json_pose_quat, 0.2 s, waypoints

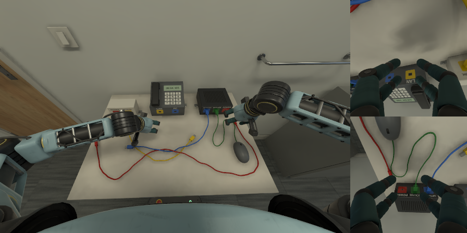R 425 -279 140, 34 -4 -94, 1 100 -4, 44, tips 19 -30 131, 19 30 131, -19 30 131, -19 -30 131. L 445 109 86, 53 -17 -83, 36 93 3, 28, tips 19 22 131, 19 -22 131, -19 -21 131, -19 22 131. Base. Head -2 53. Camera 126 -2 571, 60 -2 -80, -3 -100 0
{"right": {"position": [0.425, -0.279, 0.140], "rotation": [0.172, 0.000, 0.985, -0.021], "gripper": 0.044, "thumb": [0.019, -0.030, 0.131], "index": [0.019, 0.030, 0.131], "middle": [-0.019, 0.030, 0.131], "ring": [-0.019, -0.030, 0.131]}, "left": {"position": [0.445, 0.109, 0.086], "rotation": [0.290, 0.177, 0.940, -0.038], "gripper": 0.028, "thumb": [0.019, 0.022, 0.131], "index": [0.019, -0.022, 0.131], "middle": [-0.019, -0.021, 0.131], "ring": [-0.019, 0.022, 0.131]}, "base": [0.000, 0.000, 0.000], "head": [-0.030, 0.925]}

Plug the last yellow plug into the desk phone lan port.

{"right": {"position": [0.426, -0.280, 0.139], "rotation": [0.171, 0.000, 0.985, -0.019], "gripper": 0.043, "index": [0.019, 0.029, 0.131]}, "left": {"position": [0.391, -0.034, 0.084], "rotation": [0.026, 0.361, 0.932, -0.008], "index": [0.019, -0.023, 0.131], "middle": [-0.019, -0.022, 0.131]}, "head": [-0.032, 0.923]}
